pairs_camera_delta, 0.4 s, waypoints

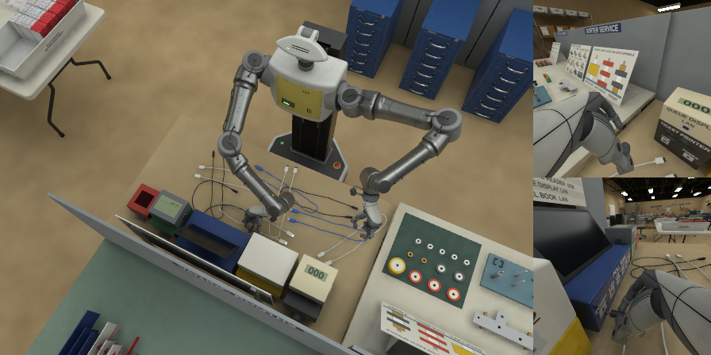R -73 236 1891, -23 82 52, -89 -40 23, 0, tips 17 37 122, 20 57 124, 7 48 67, -11 47 59. L 366 217 1665, -40 63 66, -55 -74 38, 15, tips 16 -29 122, 18 -73 124, 7 -47 80, -11 -44 71. Base. Camera 1838, -5 -43 -90

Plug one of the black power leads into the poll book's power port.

R: position x=-4 y=+4 z=-3 rotation rx=+0.0 ry=+0.2 rz=+0.4 thumb thumb_x=+1 thumb_y=+20 thumb_z=-8 index index_x=+4 index_y=-19 index_z=-12 middle middle_x=+0 middle_y=+0 middle_z=+0 ring ring_x=+0 ring_y=+0 ring_z=-1 | L: position x=+1 y=+0 z=+0 grip=-1 thumb thumb_x=-1 thumb_y=+1 thumb_z=+0 index index_x=+0 index_y=+0 index_z=+0 middle middle_x=+1 middle_y=+0 middle_z=+0 ring ring_x=+0 ring_y=-1 ring_z=+0 | base forward=+0 left=+1 turn_left=+0.0
